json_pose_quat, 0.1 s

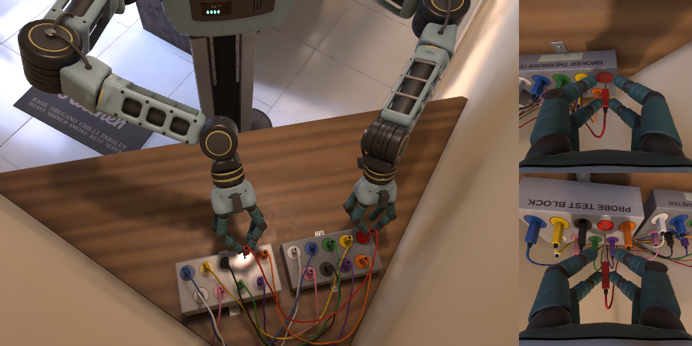R 633 -81 161, 69 6 -72, -9 100 -1, 21, tips 19 -18 131, 19 19 131, -19 11 130, -19 -11 129. L 632 207 98, 46 -4 -89, 8 100 0, 21, tips 19 18 131, 19 -19 131, -19 -11 129, -19 11 129. Base. Camera 819 -126 906, -40 13 -91, 22 98 5
{"right": {"position": [0.633, -0.081, 0.161], "rotation": [0.374, -0.044, 0.926, 0.013], "gripper": 0.021, "thumb": [0.019, -0.018, 0.131], "index": [0.019, 0.019, 0.131], "middle": [-0.019, 0.011, 0.130], "ring": [-0.019, -0.011, 0.129]}, "left": {"position": [0.632, 0.207, 0.098], "rotation": [0.236, 0.037, 0.971, -0.011], "gripper": 0.021, "thumb": [0.019, 0.018, 0.131], "index": [0.019, -0.019, 0.131], "middle": [-0.019, -0.011, 0.129], "ring": [-0.019, 0.011, 0.129]}, "base": [0.000, 0.000, 0.000]}

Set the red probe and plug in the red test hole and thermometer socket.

{"right": {"position": [0.633, -0.081, 0.149], "rotation": [0.376, -0.036, 0.926, 0.020], "middle": [-0.019, -0.009, 0.119], "ring": [-0.019, 0.009, 0.119]}, "left": {"position": [0.632, 0.205, 0.089], "rotation": [0.239, 0.039, 0.970, -0.006], "middle": [-0.019, 0.009, 0.119], "ring": [-0.019, -0.009, 0.119]}}
